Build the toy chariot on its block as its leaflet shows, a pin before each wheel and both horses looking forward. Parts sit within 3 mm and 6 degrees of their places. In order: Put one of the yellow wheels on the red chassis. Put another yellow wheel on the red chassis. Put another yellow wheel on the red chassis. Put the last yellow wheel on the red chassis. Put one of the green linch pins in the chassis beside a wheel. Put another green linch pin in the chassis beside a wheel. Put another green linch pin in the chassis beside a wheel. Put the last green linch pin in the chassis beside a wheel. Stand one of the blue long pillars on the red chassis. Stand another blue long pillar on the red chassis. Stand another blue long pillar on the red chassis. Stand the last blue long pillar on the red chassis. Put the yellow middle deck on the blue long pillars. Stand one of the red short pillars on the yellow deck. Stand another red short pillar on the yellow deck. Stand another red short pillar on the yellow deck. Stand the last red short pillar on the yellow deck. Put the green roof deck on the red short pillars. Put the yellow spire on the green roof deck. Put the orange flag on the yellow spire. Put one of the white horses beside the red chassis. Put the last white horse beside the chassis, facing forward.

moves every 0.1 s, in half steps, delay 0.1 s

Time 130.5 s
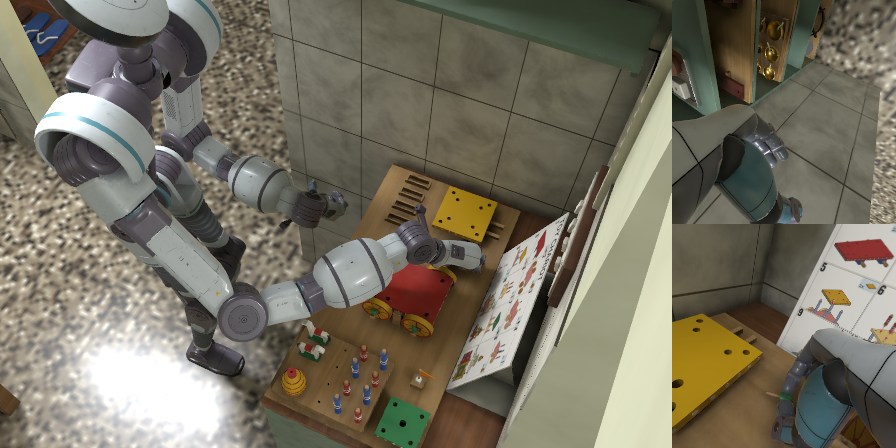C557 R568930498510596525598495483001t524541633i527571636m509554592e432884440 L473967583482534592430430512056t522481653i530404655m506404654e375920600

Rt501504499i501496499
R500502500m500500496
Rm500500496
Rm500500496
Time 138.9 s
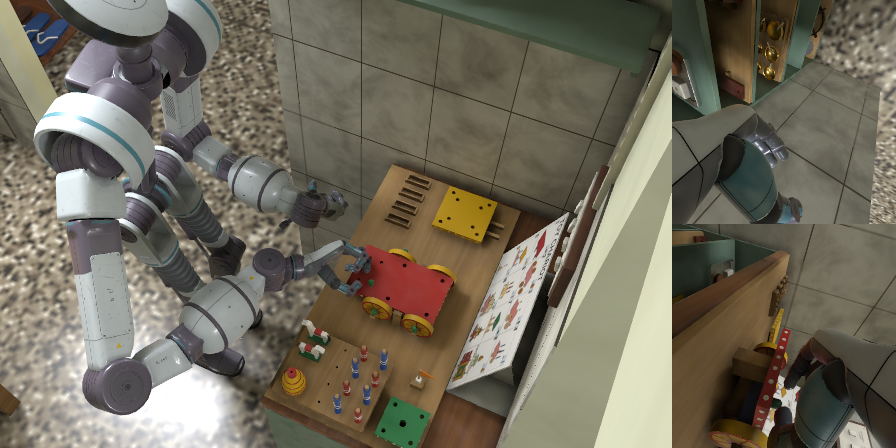C557 R505908476586530459545491589015t524532633i526580636m508554592e373866390 L473967583482534592430430512056t522481653i530404655m506404654e375920600

R497494500
hold
hold
hold
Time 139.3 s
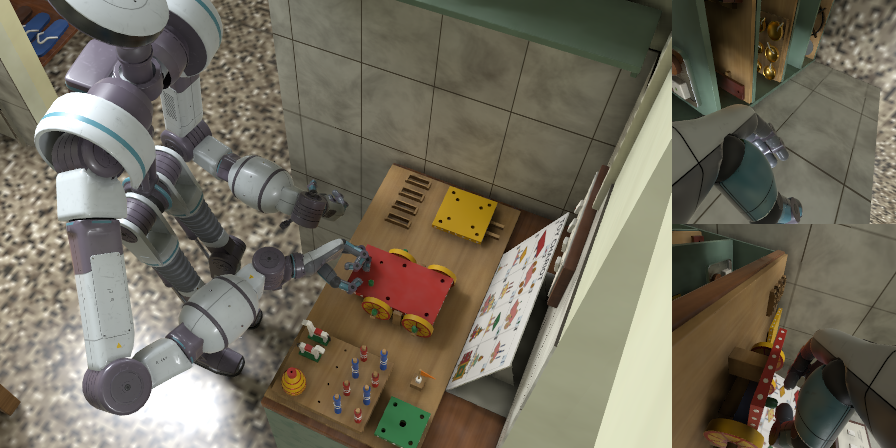C557 R505907476586530459545491589010t525536633i526580636m508554592e373865390 L473967583482534592430430512056t522481653i530404655m506404654e375920600

hold
Rt500500502i499502502
Rt500492511i497511512
Rt500477519i495530519
Rt501463518i497541514
Rt498463508i499534503
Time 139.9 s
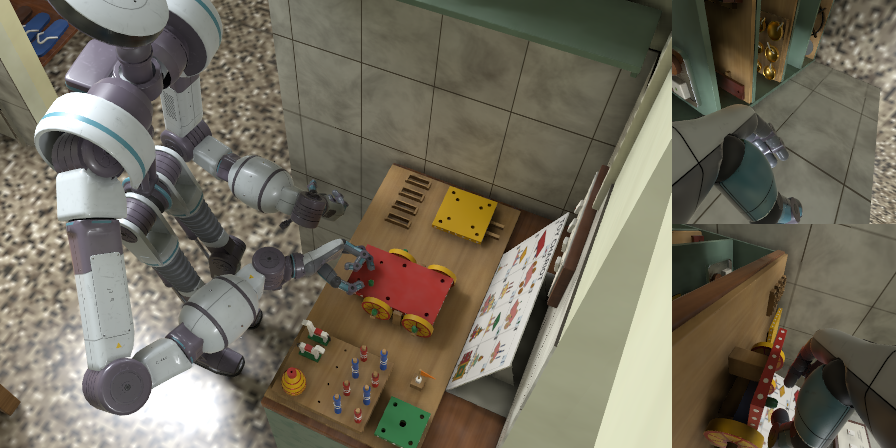C557 R505907476586530459545491589037t525521649i522603653m508554592e373865390 L473967583482534592430430512056t522481653i530404655m506404654e375920600

Rt498475500i501515499
Rt497488498i500507498
Rt498494498i500503499
Rt499497499
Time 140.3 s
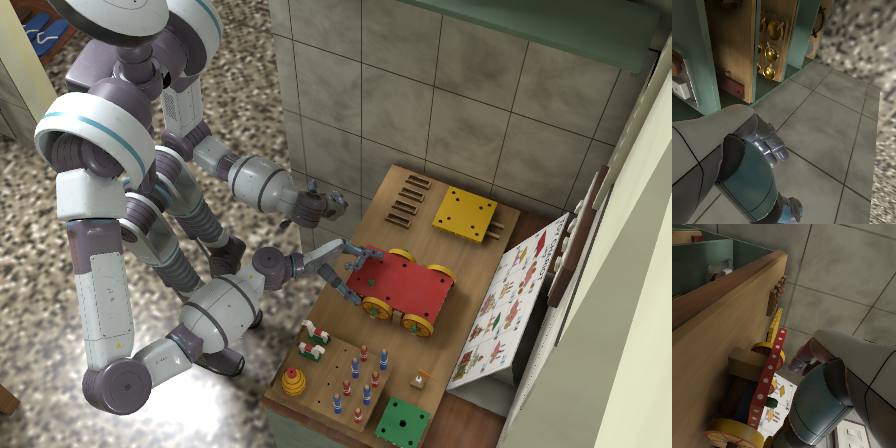C557 R505907476586530459545491589083t522488653i522629653m508554592e373865390 L473967583482534592430430512056t522481653i530404655m506404654e375920600

hold
hold
R504494498507500513500t500505501i500492502e521474486
R505488496515502529500t500508501i500488502
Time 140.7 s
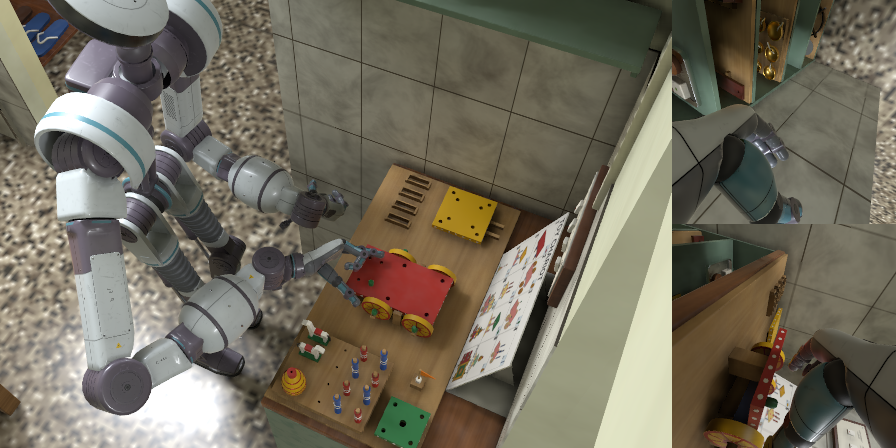C557 R505907476585533460545491589083t522487652i522628653m508554592e374864389 L473967583482534592430430512056t522481653i530404655m506404654e375920600

R508482496521502542500t500511501i500486501
R507486498525502550500t500512501i500488500
R508484496526502551500i500490500
R509486495527504554500i500490500
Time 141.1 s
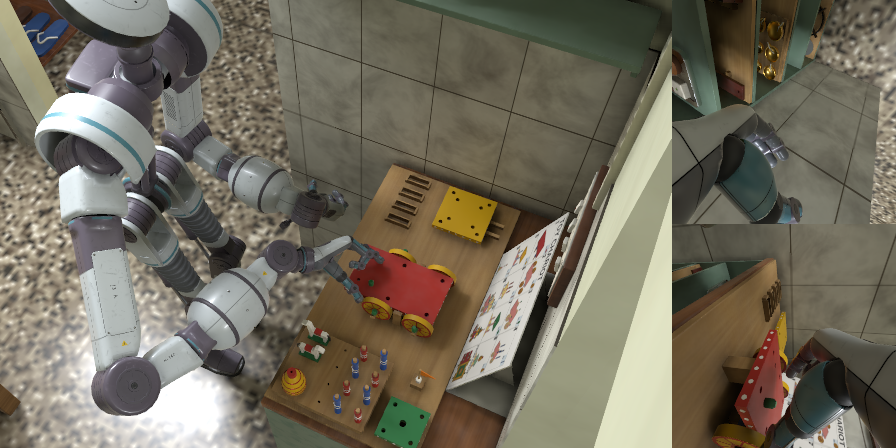C557 R505905476573559465548492587061t522501656i522612654m508554592e382854385 L473967583482534592430430512056t522481653i530404655m506404654e375920600

R509486495528504555500t500501498i500490500e562410482
R511486496528504555500t500505499i500489500
R512486494527504554500t500508499i500489500
R512490494527502554500t499510500i500489500
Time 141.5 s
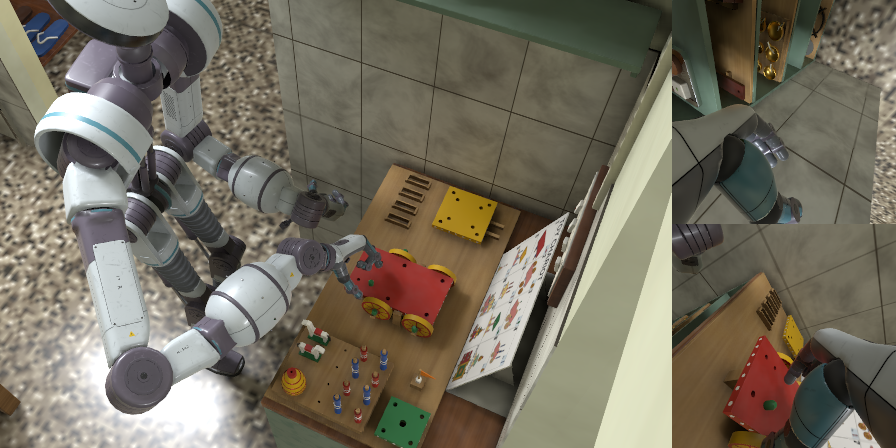C557 R506904475545586477553495585050t522506653i522598654m508554592e393837381 L473967583482534592430430512056t522481653i530404655m506404654e375920600

R512490494528502552500t500510500i501489500
R512490494528504549500t500511500i501489500e538484509
R512492494524504547500t500511500i500494500e535506514
R508496496519502535500t500511500i500496500
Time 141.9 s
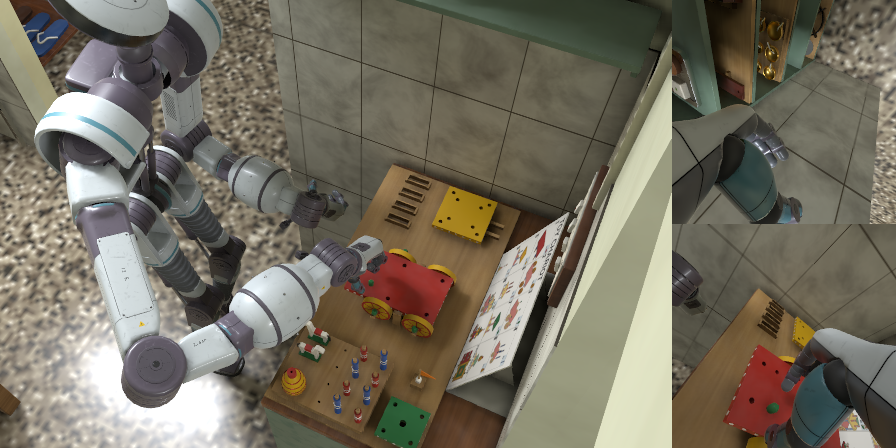C557 R506903475512599493555499583030t521519653i523585655m508554592e402827381 L473967583482534592430430512056t522481653i530404655m506404654e375920600

R511498496509502517500t500510500i500497500
R504504498504500508500t500510500
Rt501500500
R500500500500500500500t500503499i501494499m500500498
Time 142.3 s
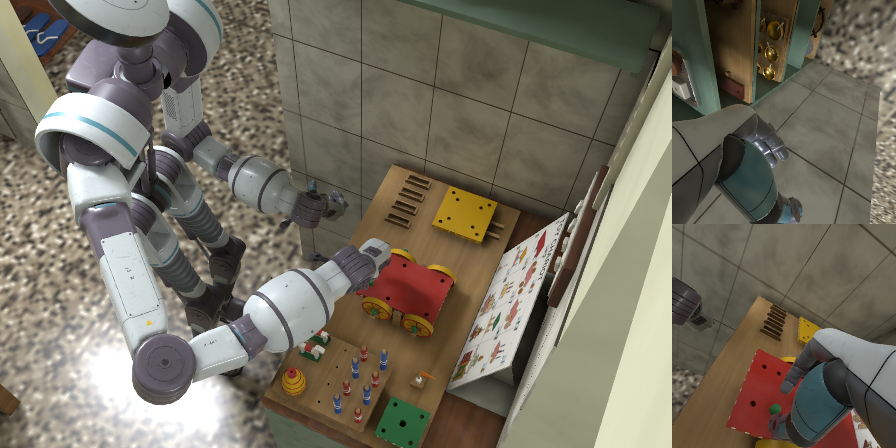C557 R507903475500600500556500583017t521531653i523582655m508554592e406829383 L473967583482534592430430512056t522481653i530404655m506404654e375920600

Rt500501500i500499500m500500501
Rt500504500
Rt500503501
Rt500501500i500499500
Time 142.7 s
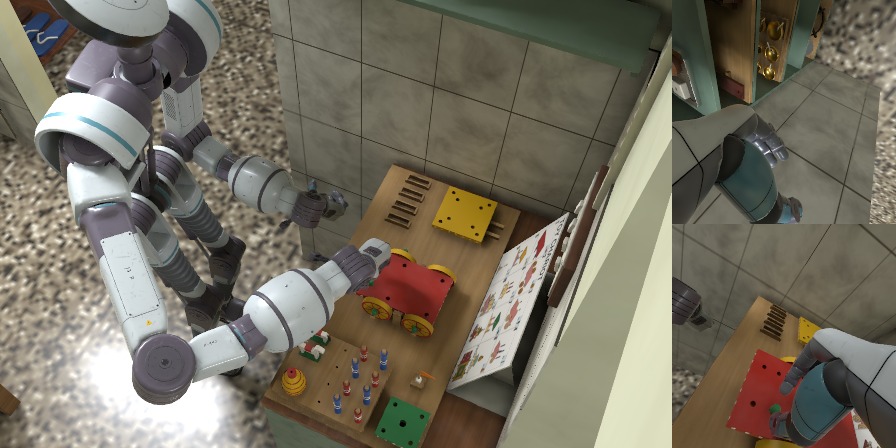C557 R507903475500600500556500583014t522533653i523580655m508554593e407829383 L473967583482534592430430512056t522481653i530404655m506404654e375920600

R501512498i500501500
R504526498t500501500
R504532498t500502500i500501500
R503524500t499500500
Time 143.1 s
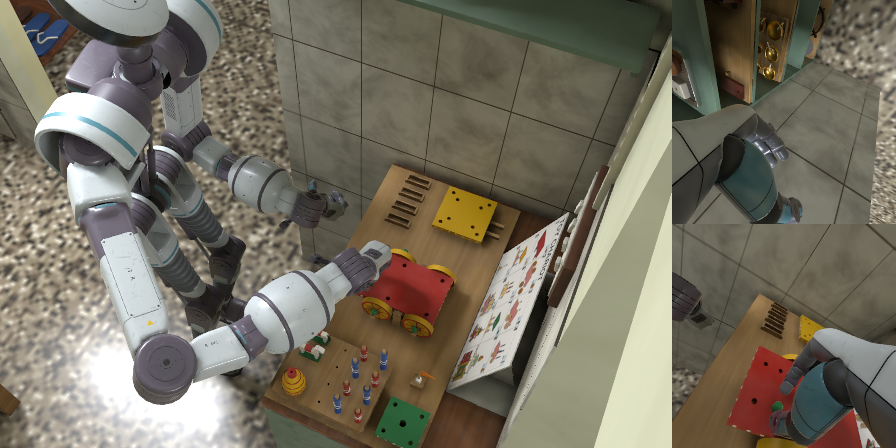C557 R507907474500600500556500583013t522534653i523581655m508554593e407831384 L473967583482534592430430512056t522481653i530404655m506404654e375920600

R501514498t499503500i500497500
Rt499505500i500496500
Rt500505500
Rt500505500i500495500
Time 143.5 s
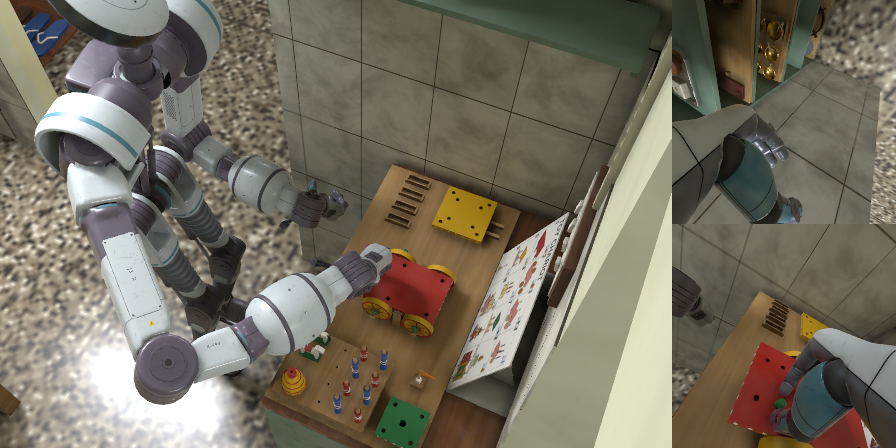C557 R508908474500600500556500583008t521538653i523579655m508554593e407832384 L473967583482534592430430512056t522481653i530404655m506404654e375920600

Rt500504500i500495500
Rt500504500i501495500
Rt500504500i501494500
Rt500504500i501493500
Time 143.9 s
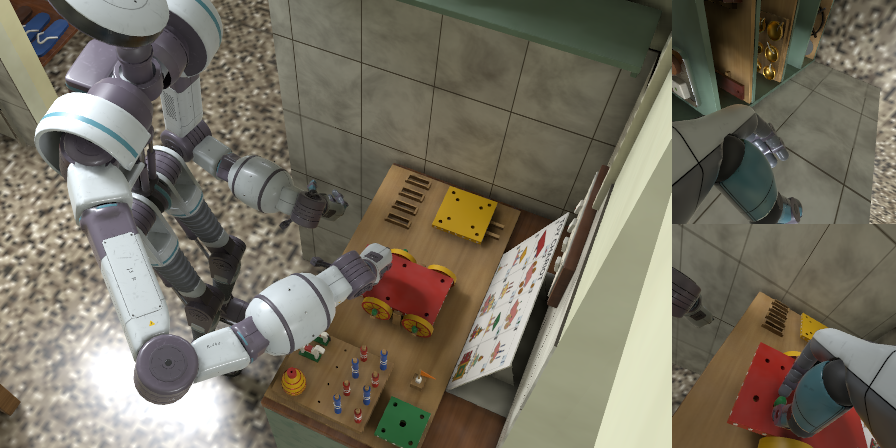C557 R508908475500600500556500583002t521543653i524575656m508554593e407832384 L473967583482534592430430512056t522481653i530404655m506404654e375920600

Rt500501500i500497499
Rt501505498i501493497m500500498
Rt501510497i502489496m500499496
Rt501513496i502487496
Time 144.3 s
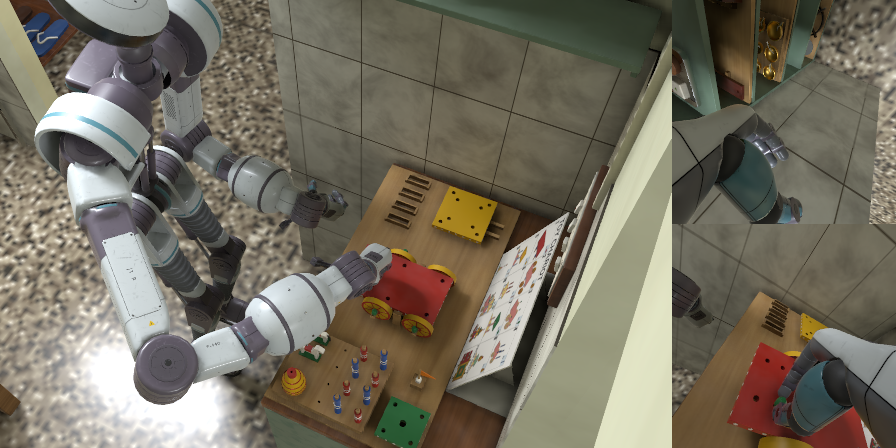C557 R508908474500600500556500583000t521544653i524573655m508554591e407832384 L473967583482534592430430512056t522481653i530404655m506404654e375920600

Rt501512496m500500496
R500500500i502487496m500500496
R500480500m500500496
R503454500m500500496
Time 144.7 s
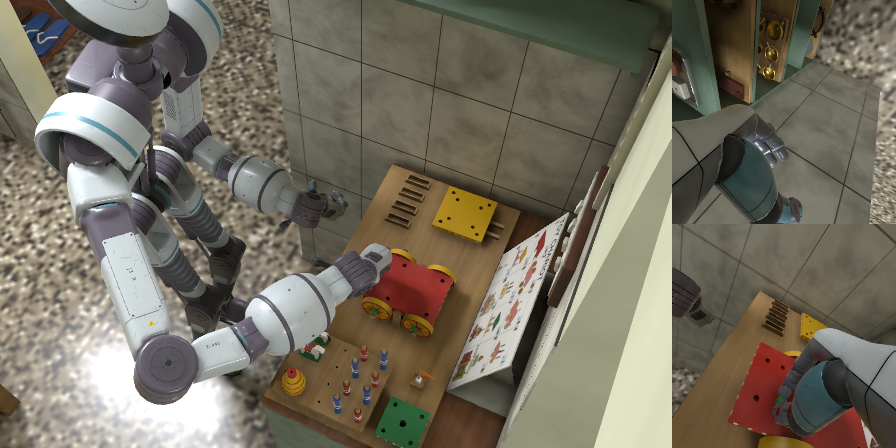C557 R508907474500600500556500583000t521544653i524573655m508554586e407831384 L473967583482534592430430512056t522481653i530404655m506404654e375920600

R516436502501514498500e502468494
R528438509500536497500m500500496
R548456517498554496500
R566476523496564495500i502488496m500500497
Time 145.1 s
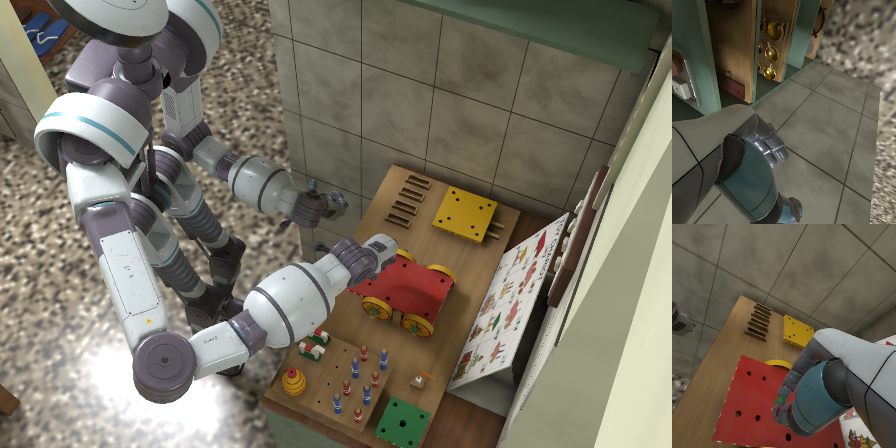C557 R513896476501600499572500569000t521544653i524572655m509554582e409826384 L473967583482534592430430512056t522481653i530404655m506404654e375920600

R579494528495566494500m500501497
R585500531495568494500
R584504532496568492500
R582502531495568491500e581540565
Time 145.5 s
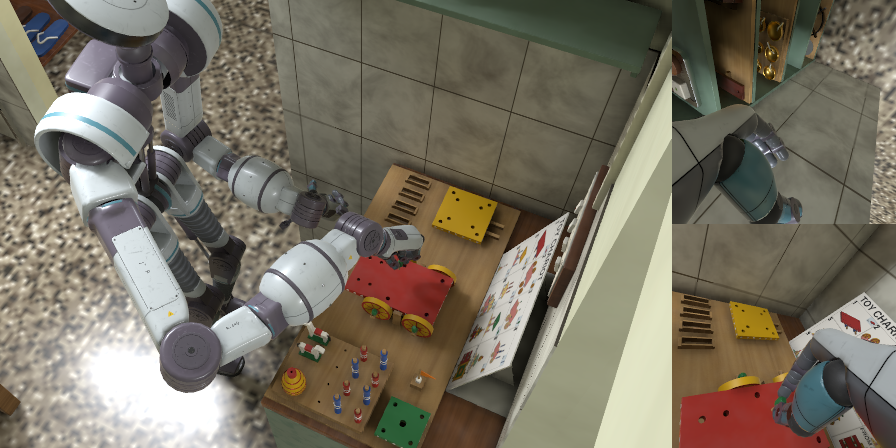C557 R530895481503600496596498529000t521544653i524572655m509555579e422833393 L473967583482534592430430512056t522481653i530404655m506404654e375920600

R582502531495568491500e588536576
R584502532493568492500e592532587
R581516530493568492500e591536595
R577526524493568492500e586536602
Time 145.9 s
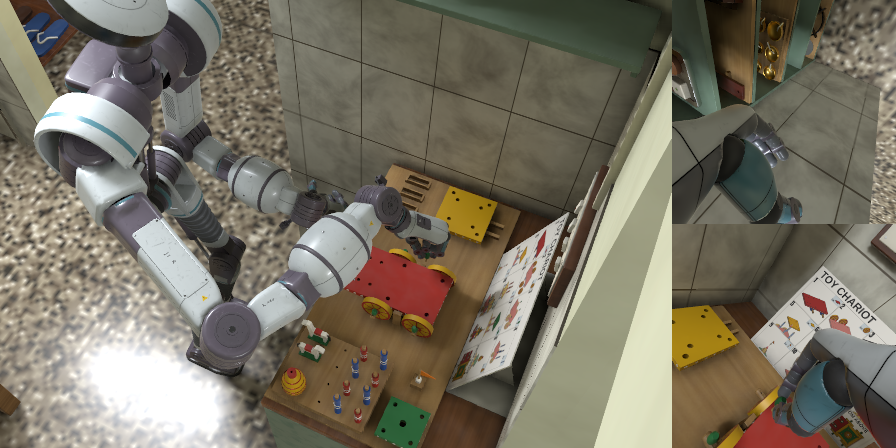C557 R546895487504600492598494481000t521544653i524572655m509555579e440839409 L473967583482534592430430512056t522481653i530404655m506404654e375920600

R556542513493562492500e566540591
R533552503493554492500e545540576
R511550496494538495500
R501538493497520498500
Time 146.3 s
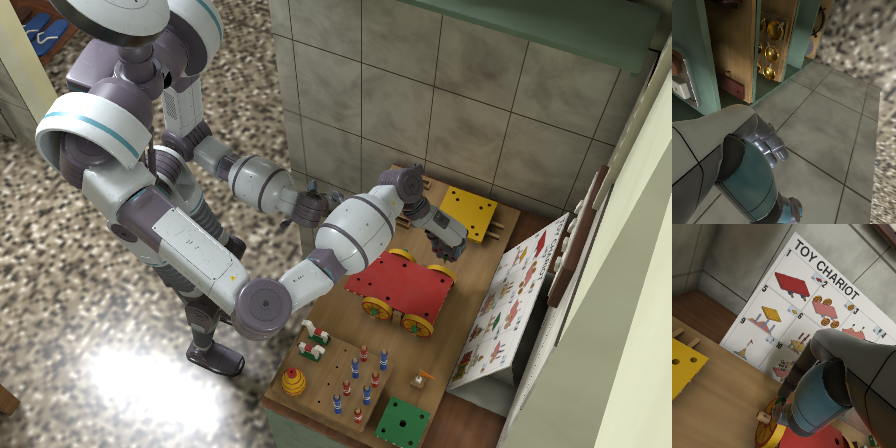C557 R555905488504599488584490447000t521544653i524572655m509555579e449847424 L473967583482534592430430512056t522481653i530404655m506404654e375920600

R498520493
hold
hold
hold
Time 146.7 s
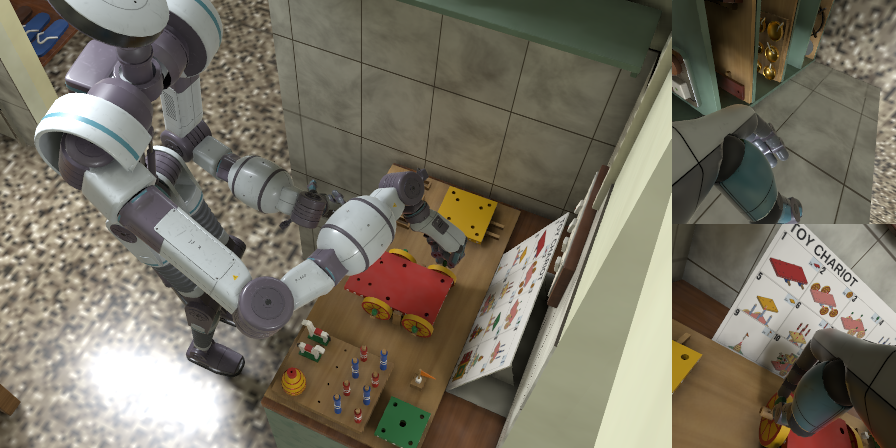C557 R554907487504599487583489445000t521544653i524572655m509555579e449848425 L473967583482534592430430512056t522481653i530404655m506404654e375920600

R500504500
R498508499
R498510499
R500510500
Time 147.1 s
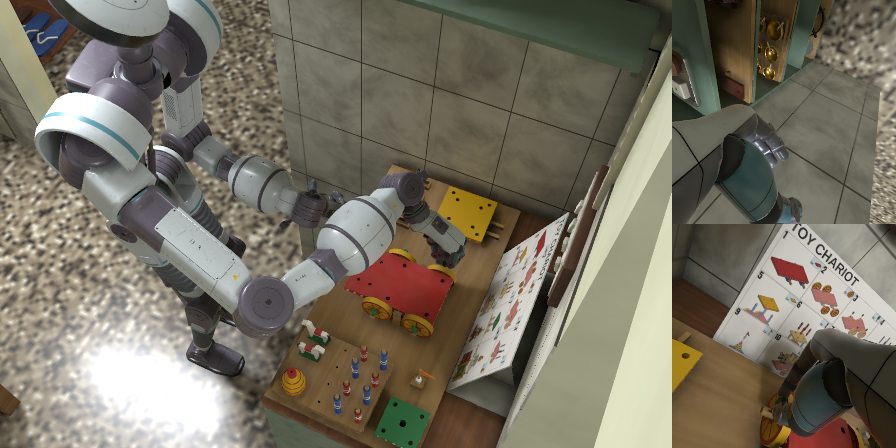C557 R554908487504599487583489445000t521544653i524572655m509555579e449849425 L473967583482534592430430512056t522481653i530404655m506404654e375920600

hold
hold
hold
hold
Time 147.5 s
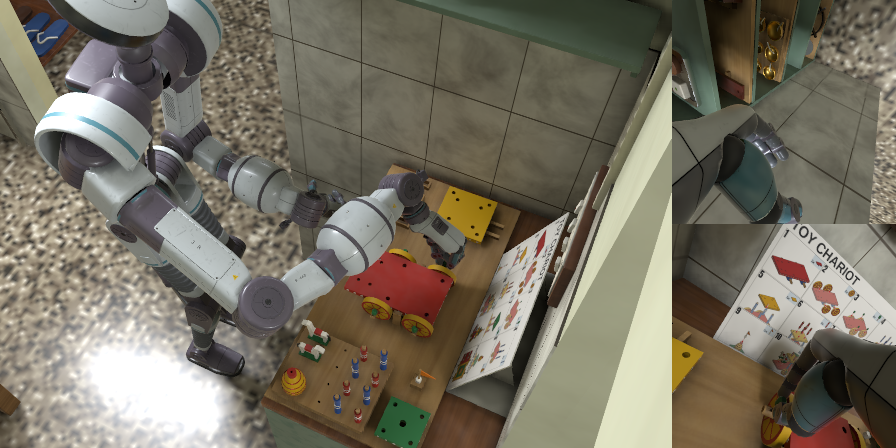C557 R554909487504599487583489445000t521544653i524572655m509555579e449849425 L473967583482534592430430512056t522481653i530404655m506404654e375920600

R500496500
R500490500
R500490500
hold
hold
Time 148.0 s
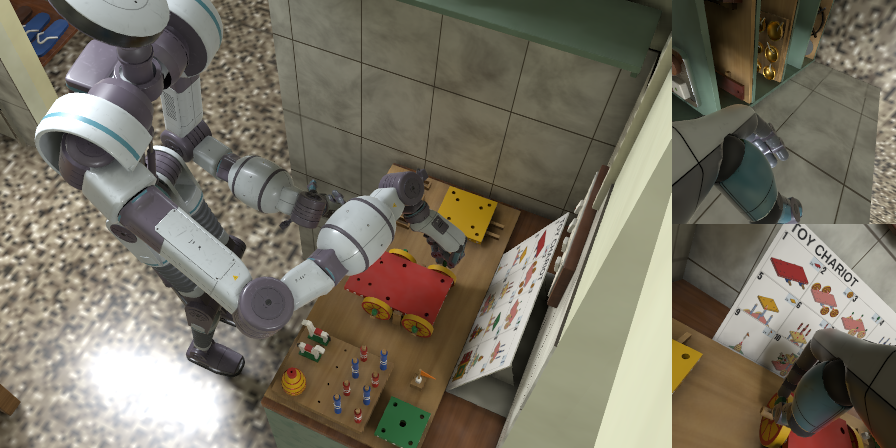C557 R554907487504599487583489445000t521544653i524572655m509555579e449849425 L473967583482534592430430512056t522481653i530404655m506404654e375920600

hold
R500502500
R499504502
R499506502
R500506500
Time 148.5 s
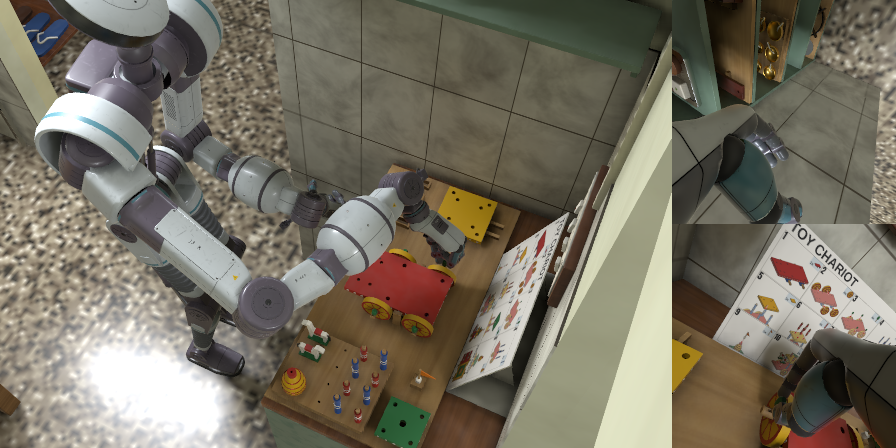C557 R554908487504599487583489445000t521544653i524572655m509555579e449849425 L473967583482534592430430512056t522481653i530404655m506404654e375920600

R500506500
R500508500
R500508500
hold
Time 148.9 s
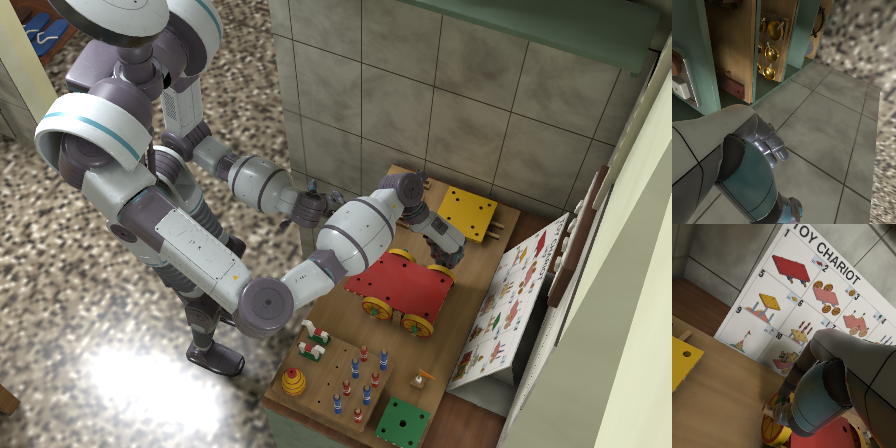C557 R554909487504599487583489445000t521544653i524572655m509555579e449850425 L473967583482534592430430512056t522481653i530404655m506404654e375920600

hold
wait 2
R500504500
R500508500
R500510500
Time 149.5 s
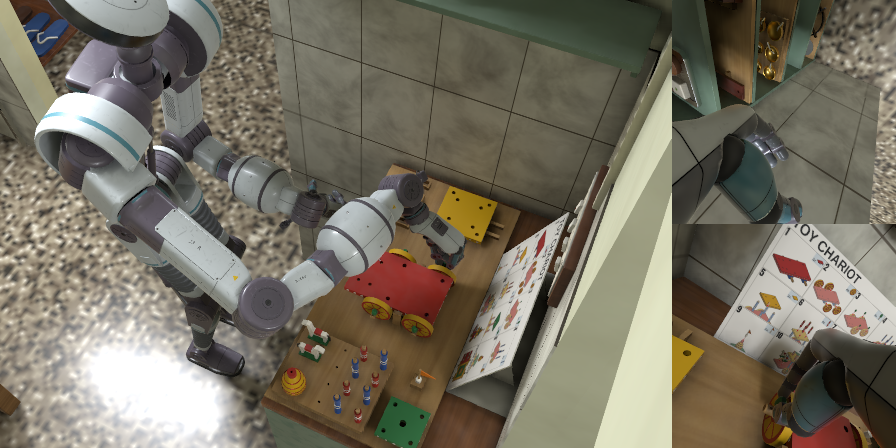C557 R554910487504599487583489445000t521544653i524572655m509555579e449850425 L473967583482534592430430512056t522481653i530404655m506404654e375920600

R500510500
R500510500e502498501
R500512500
R500510500
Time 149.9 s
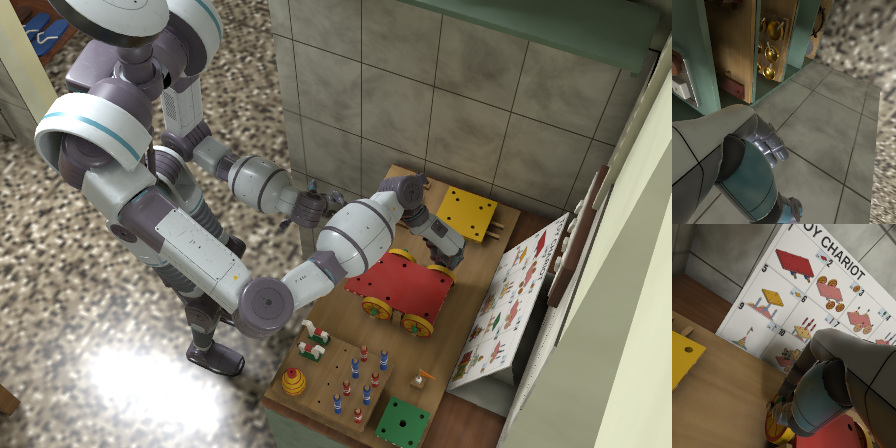C557 R554912487504599487583489445000t521544653i524572655m509555579e449850426 L473967583482534592430430512056t522481653i530404655m506404654e375920600

hold
R498504499
hold
hold
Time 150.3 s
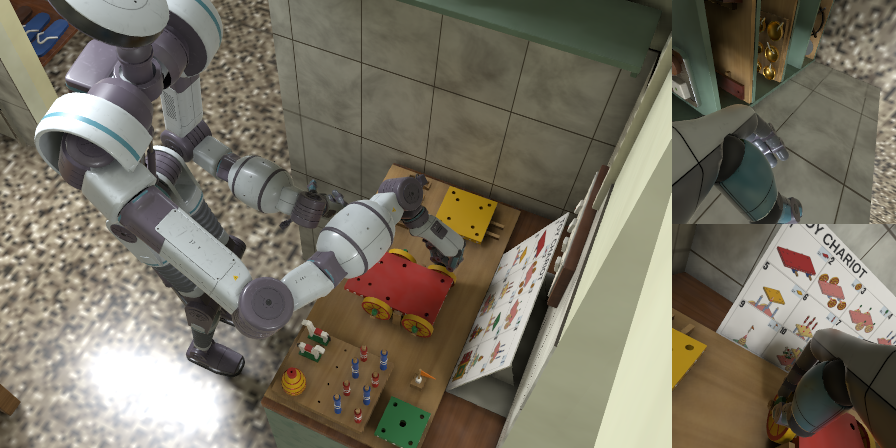C557 R554913487504599487583489445000t521544653i524572655m509555579e448851426 L473967583482534592430430512056t522481653i530404655m506404654e375920600

hold
Rt501506498i501494498m500501500
Rt500501500i500499500m500500501
Rt500499500i500501500m500499500
Rm500499500
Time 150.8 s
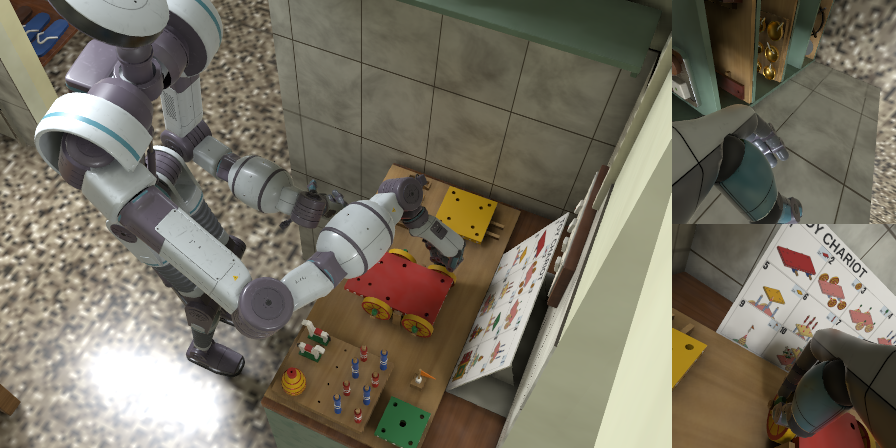C557 R554913487504599487583489445001t521543653i524574655m509555579e448851426 L473967583482534592430430512056t522481653i530404655m506404654e375920600

Rt500499500i500501500
Rt500499500
Rt500495500i499505500
Rt500495500m500500502
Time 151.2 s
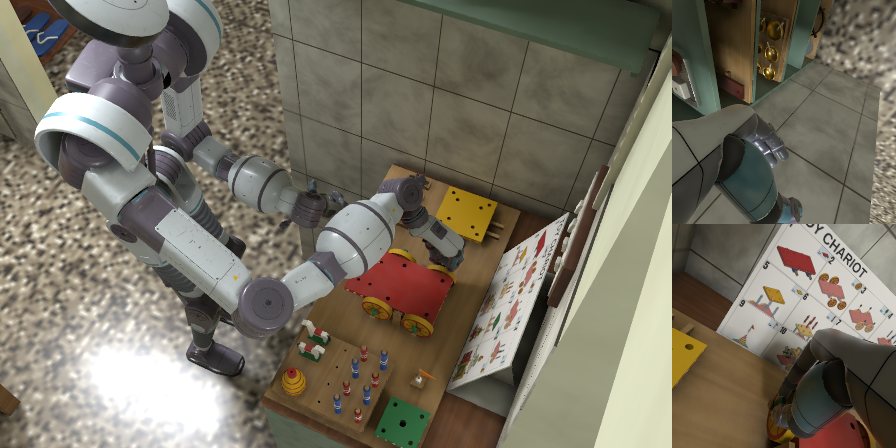C557 R554913487504599487583489445003t521541653i524575655m509554579e448851426 L473967583482534592430430512056t522481653i530404655m506404654e375920600

Rm500500509
Rm500500507
hold
Rm500500503
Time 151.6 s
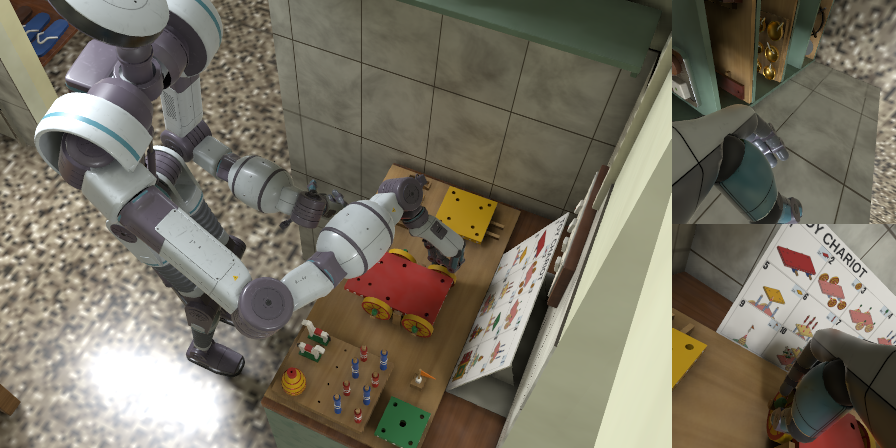C557 R554913487504599487583489445009t521537653i523579655m509554586e448851426 L473967583482534592430430512056t522481653i530404655m506404654e375920600

R499490502
R499472504m500500503
R496456502m500500503
R491452495
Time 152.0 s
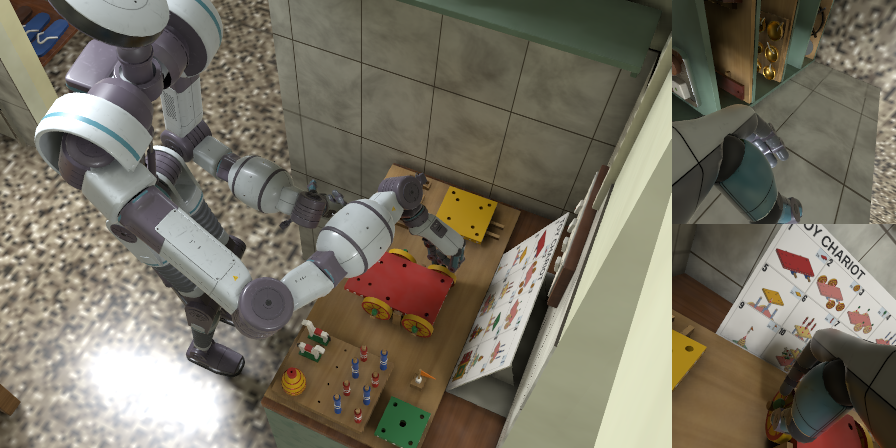C557 R554911488504599487583489445009t521537653i523579655m509554589e449850425 L473967583482534592430430512056t522481653i530404655m506404654e375920600

R481462475m500500503e488476470
R468476450e471480452
R462490435e458488443
R461506437e455498447
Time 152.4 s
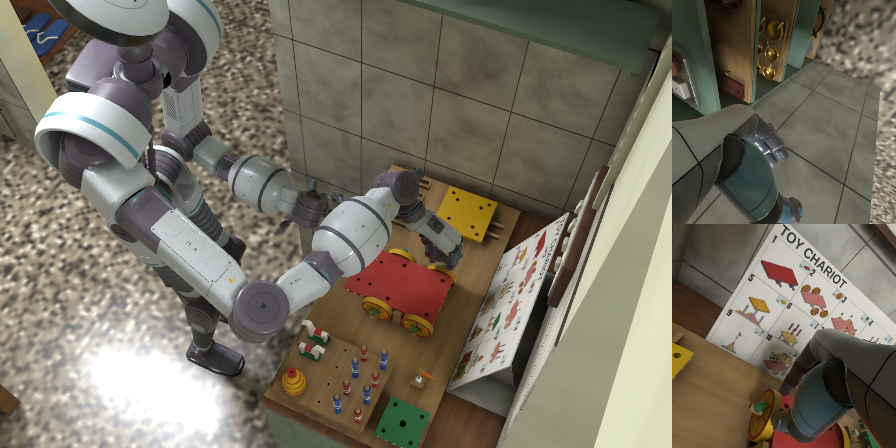C557 R549902481505599487583489445009t521537653i523579655m509554593e443846416 L473967583482534592430430512056t522481653i530404655m506404654e375920600

R470506451
R482500468
R493500487
R498500496499500502500
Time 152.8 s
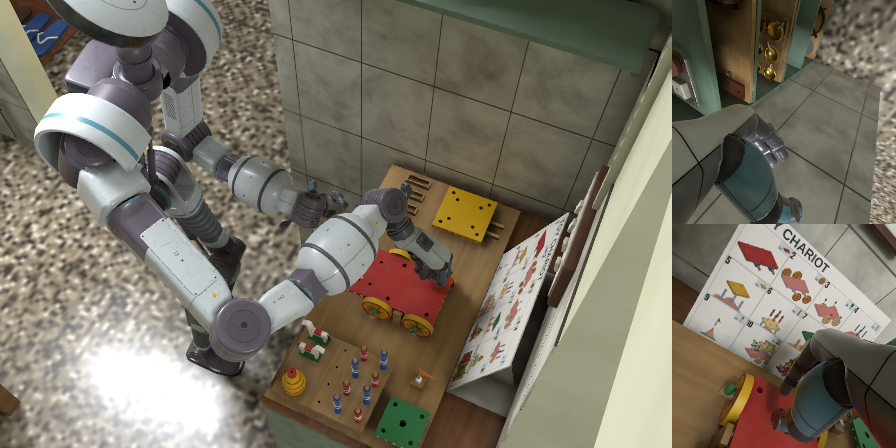C557 R544903472505599487583489445009t521537653i523579655m509554593e438846410 L473967583482534592430430512056t522481653i530404655m506404654e375920600

hold
hold
hold
Rt500494501i500508501m499501505
Rt500479503i502524503m499503523
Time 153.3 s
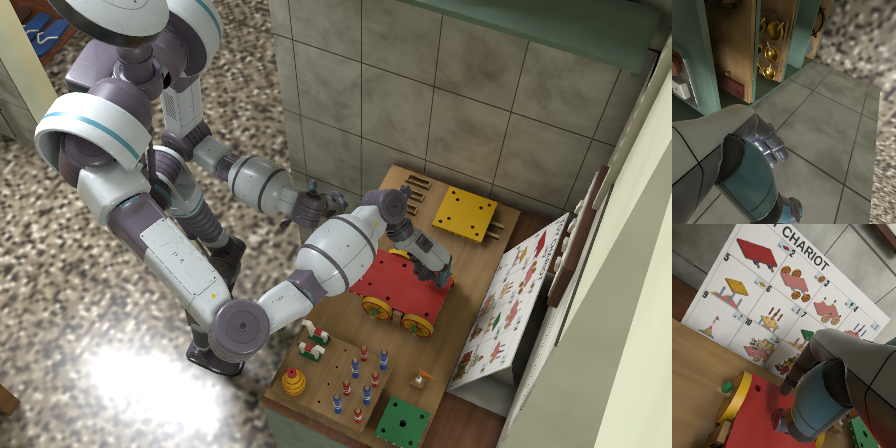C557 R544903472504599487583489445009t521537653i523580655m509554593e438845410 L473967583482534592430430512056t522481653i530404655m506404654e375920600

Rt500467502i506536501m498527550
Rt500458498i506536498m497567553
Rt501469496i507524496m502564534
Ri506514497m503542510
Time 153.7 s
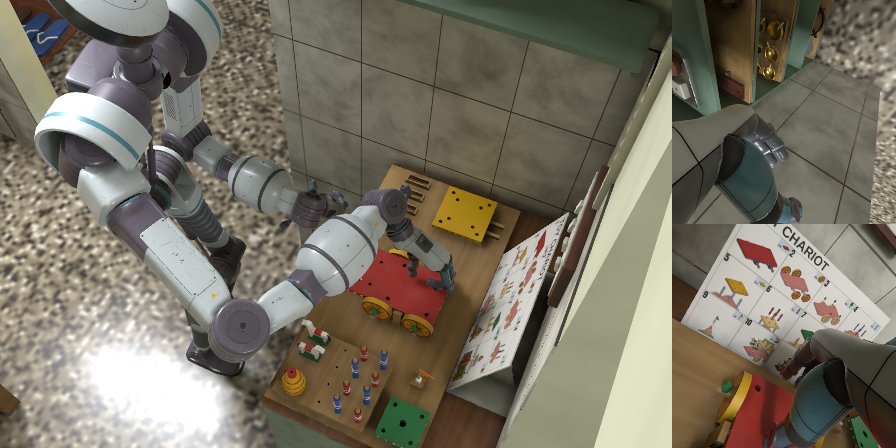C557 R544903472504599487583489445092t521497655i529620656m506598652e438845410 L473967583482534592430430512056t522481653i530404655m506404654e375920600

Rm503520500
hold
Rt500499500
hold
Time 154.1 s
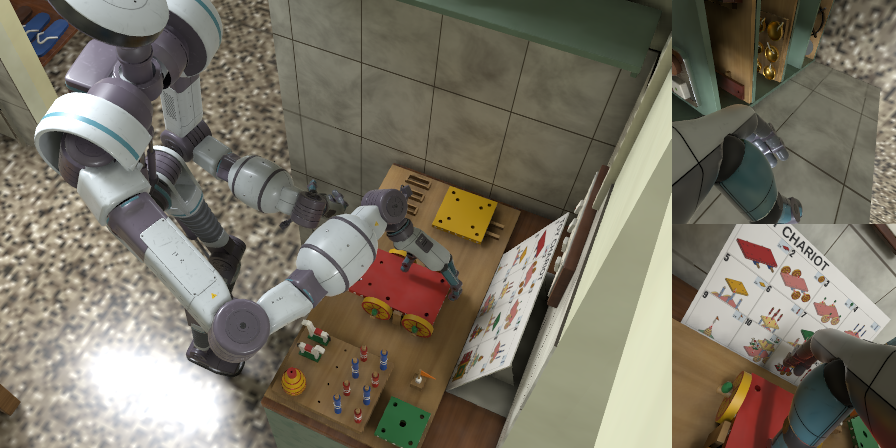C557 R544903472504599487583489445119t522487652i534630654m509629654e438845410 L473967583482534592430430512056t522481653i530404655m506404654e375920600

hold
R486494476502498501500t500508501i500495501m500496500
R469488448504496501500t500512501i500491501m500492500
R449480415506494502500t499512501i500489500m500490500e424474426
R437476398509492502500t499510500i500490500m500489500e405466414
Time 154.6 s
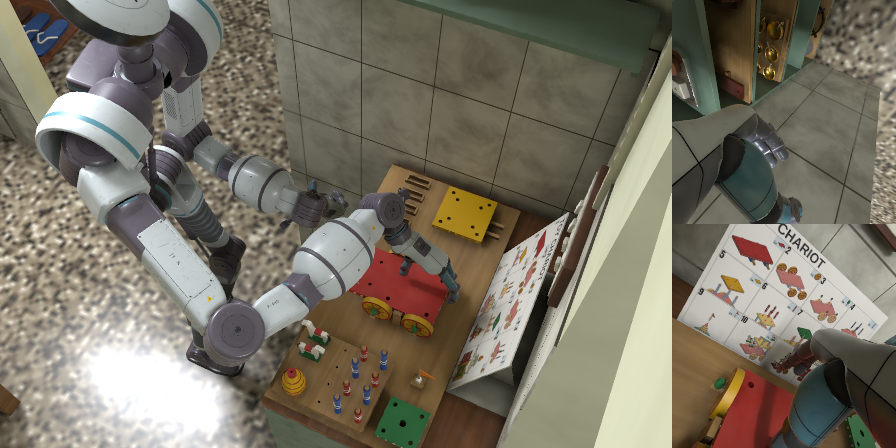C557 R540902466504599488584491446107t522496653i534622655m509624654e430843402 L473967583482534592430430512056t522481653i530404655m506404654e375920600

R432472389510490503500t500509500i500490500m500489500e392460411
R430474388509490505500t500510500i500490500m500489500e384462418
R430470388509490505500t500511500i500489500m500489500e382456427
R433472390509492505500t500511500i500490500m500490500e382454437
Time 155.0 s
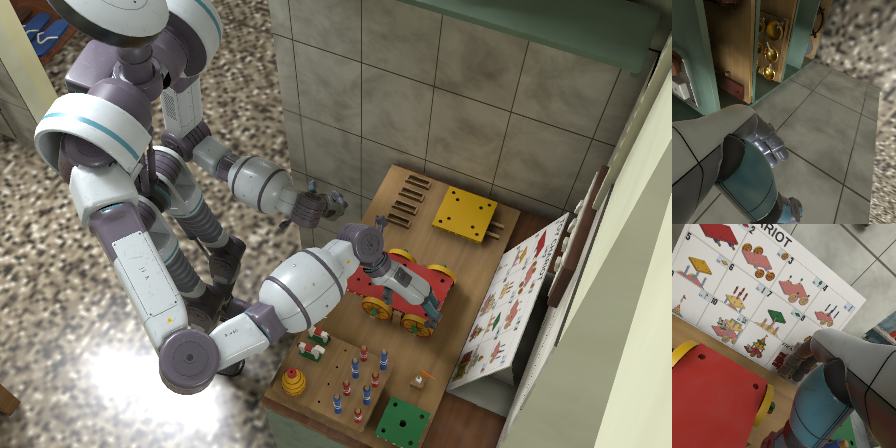C557 R526897444502600494587495452081t521508653i534608655m509610654e407835385 L473967583482534592430430512056t522481653i530404655m506404654e375920600

R439480402509492505500t500511500i500490500m500489500e395460449
R450484418508494503500t500510500i500489500m500489500e413468463
R469496448506496502500t500509500i500489500m500489500
R487502475t500509500i500489500m500489500
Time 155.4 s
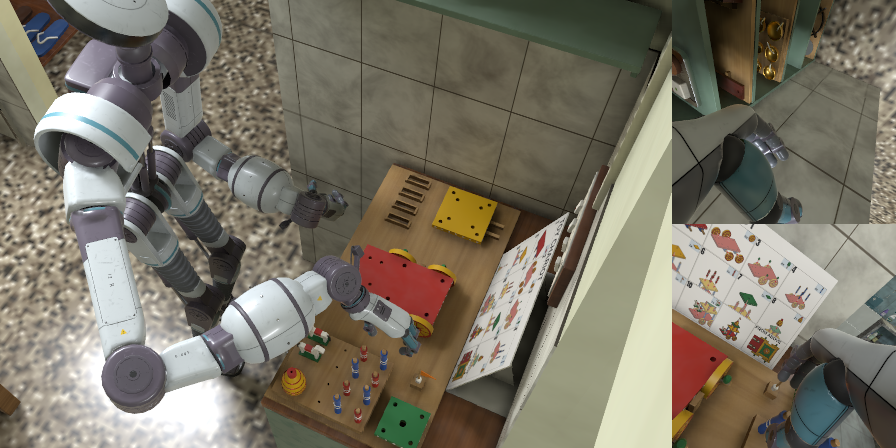C557 R514893425500600499590500456054t521521653i534595655m509596654e389829377 L472967583482534592430430512056t522481653i530404655m506404654e375920600

Rt500509500i500489500m500489500
R500504500t500509500i500494500m500489500
Rt500508500i500494500m500495500
Rt500503500m500496500
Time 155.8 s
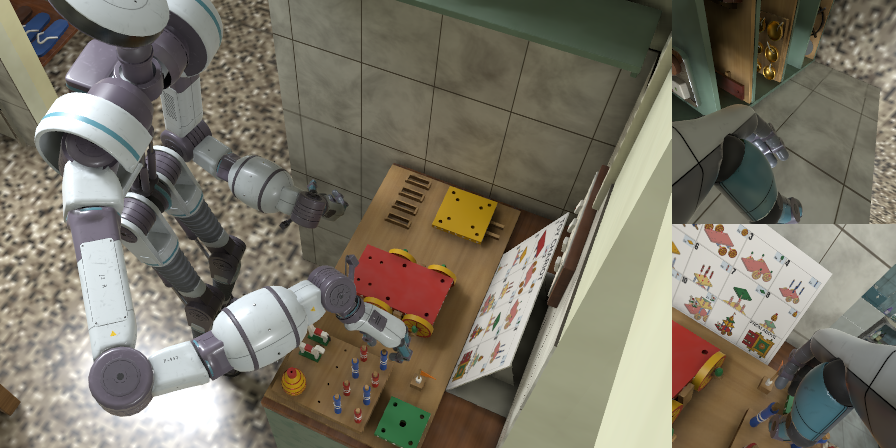C557 R514893424500600500590500457033t521530653i534584655m509584654e388829377 L473967583482534592430430512056t522481653i530404655m506404654e375920600

Ri500499500m500499500
Rt500503499i500498499m500497499
R500512500t500502500i500499500m500499500
R500532500t500504499i500497499m500499499
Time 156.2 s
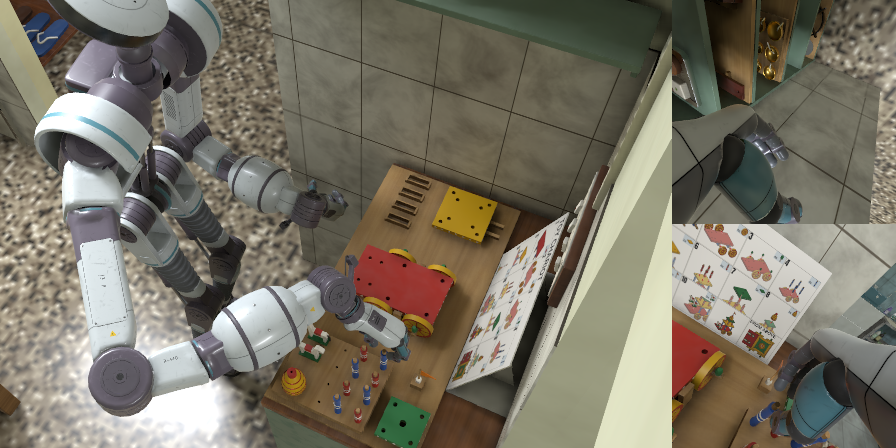C557 R514894424500600500590500457024t521535653i534580654m509580654e388829377 L473967583482534592430430512056t522481653i530404655m506404654e375920600

R500544500t501507498i499496499m500497499
R500538500t500499500i499500500m500501500
R501522498t500502500i500499500m500499500
R500510500t499496501i501501501m500501501
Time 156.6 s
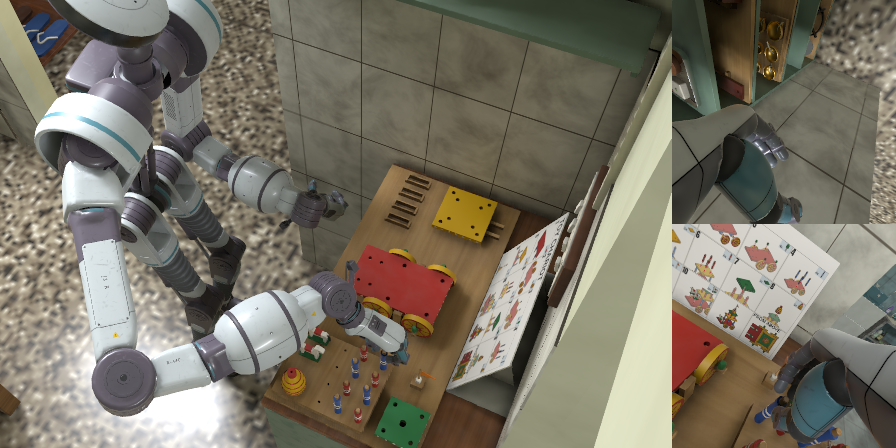C557 R514901424500600500590500457020t522538652i533578654m509579653e389832378 L473967583482534592430430512056t522481653i530404655m506404654e375920600

Rt500501501i501497501m500497501
Rt500502501i500496501m500497501
Rt500504500i500494500m500496500
Rt500505500i500493500m500495500
